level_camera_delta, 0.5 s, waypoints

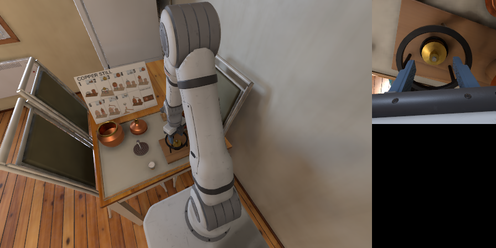R -52 669 469, 0 100 0, 67 0 74, 60. Camera 772, 0 77 64, 100 0 0

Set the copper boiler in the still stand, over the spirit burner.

R427455510500500500500
